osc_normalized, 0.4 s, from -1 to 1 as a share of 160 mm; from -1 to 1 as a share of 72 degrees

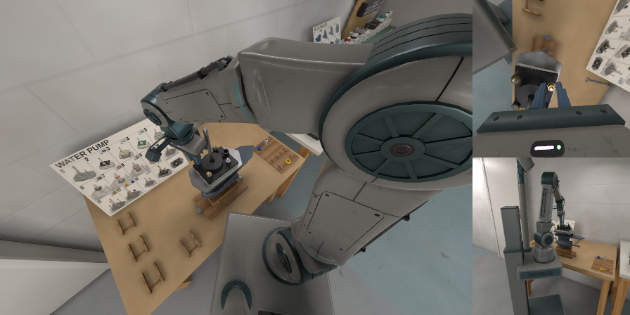R 267 341 310, 9 -4 -100, 35 94 0, 19. Base. Head 9 55. Camera -5 161 739, 57 9 -82, 15 -99 0

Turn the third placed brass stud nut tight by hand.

[0.004, 0.000, -0.001, 0.001, -0.001, -0.490, 0.85, 0.000, 0.000, 0.000, 0.000, 0.000]
